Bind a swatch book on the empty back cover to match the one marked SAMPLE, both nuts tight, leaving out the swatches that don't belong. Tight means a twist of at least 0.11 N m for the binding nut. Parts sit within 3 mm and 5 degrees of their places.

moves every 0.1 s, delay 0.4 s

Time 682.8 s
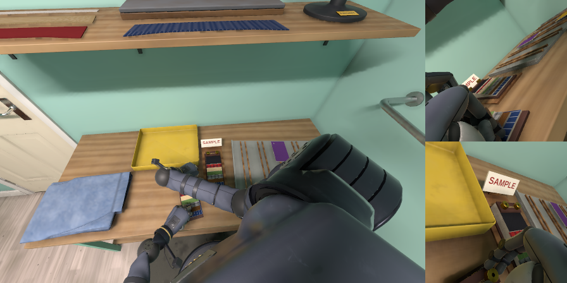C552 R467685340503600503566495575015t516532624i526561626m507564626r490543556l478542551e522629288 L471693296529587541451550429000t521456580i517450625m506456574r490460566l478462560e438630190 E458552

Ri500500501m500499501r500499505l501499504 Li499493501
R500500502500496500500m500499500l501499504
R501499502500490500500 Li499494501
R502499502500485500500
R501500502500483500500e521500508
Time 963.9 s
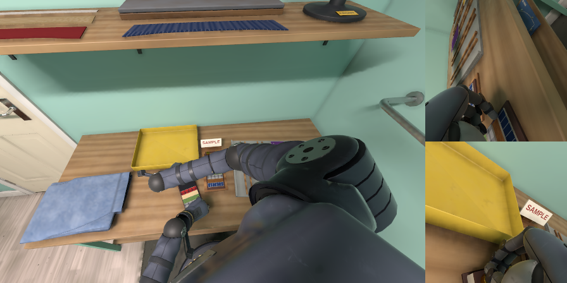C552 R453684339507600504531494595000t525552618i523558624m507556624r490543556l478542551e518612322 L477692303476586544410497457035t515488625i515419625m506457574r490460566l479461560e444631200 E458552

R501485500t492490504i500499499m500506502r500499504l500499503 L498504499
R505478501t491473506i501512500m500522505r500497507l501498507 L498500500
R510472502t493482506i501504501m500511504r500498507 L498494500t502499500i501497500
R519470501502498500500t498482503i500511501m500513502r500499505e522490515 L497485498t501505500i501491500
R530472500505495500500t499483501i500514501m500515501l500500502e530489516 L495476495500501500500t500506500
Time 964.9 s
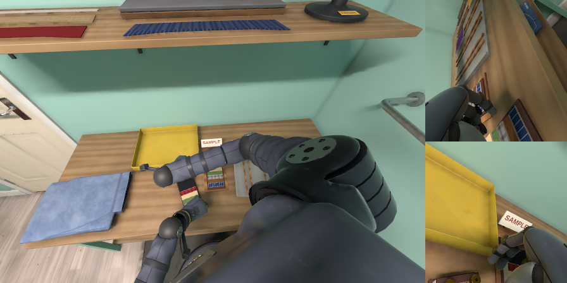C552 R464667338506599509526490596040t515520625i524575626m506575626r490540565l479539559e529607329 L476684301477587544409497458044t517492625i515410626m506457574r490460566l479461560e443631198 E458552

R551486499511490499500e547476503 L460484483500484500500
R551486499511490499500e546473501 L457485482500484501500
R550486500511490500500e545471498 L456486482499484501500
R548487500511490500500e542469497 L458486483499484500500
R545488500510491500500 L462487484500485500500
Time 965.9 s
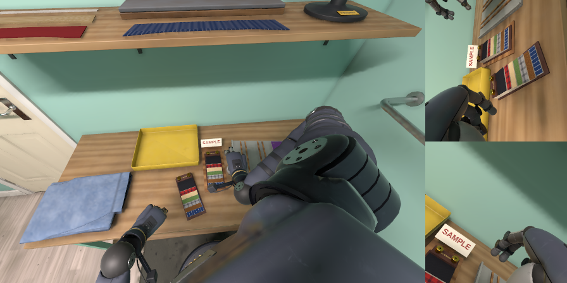C552 R515651339495588547491453588060t515510625i524584626m506584625r490540566l478539559e577583333 L438662284461587530436498423047t515496625i515411626m506457574r490460566l479461560e437628175 E458552

hold
hold
R500500500
hold
hold
hold
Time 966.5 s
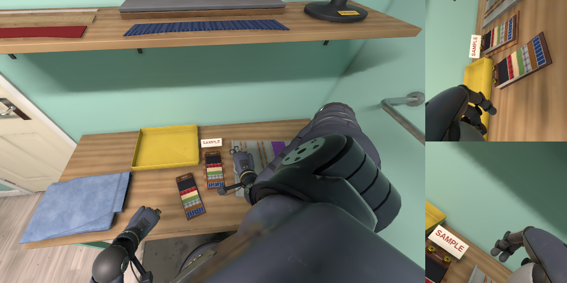C552 R519650339494587550489450586060t515510625i524584626m506584625r490540566l478539559e581578332 L435661283459587528439498420047t515496625i515411626m506457574r490460566l479461560e437627173 E458552

hold
hold
hold
hold
hold
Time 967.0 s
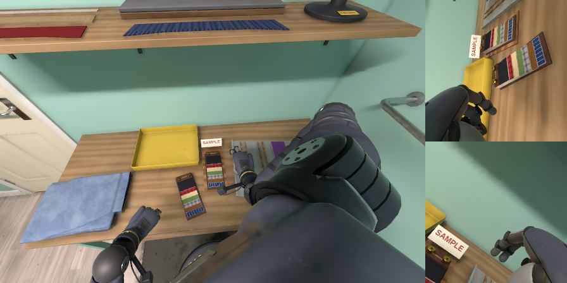C552 R519650340494587550489450586060t515510625i524584626m506584625r490540566l478539559e581578332 L435661283459587528439497421047t515496625i515411626m506457574r490460566l479461560e437627173 E458552

hold
hold
hold
hold
hold
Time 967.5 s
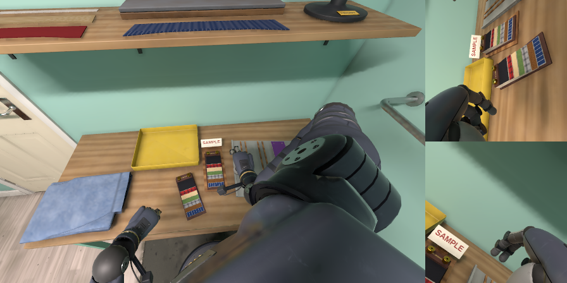C552 R519650340494587550489450586060t515510625i524584626m506584625r490540566l478539559e581578332 L435661283459587529439497421047t515496625i515411626m506457574r490460566l479461560e437627173 E458552

done
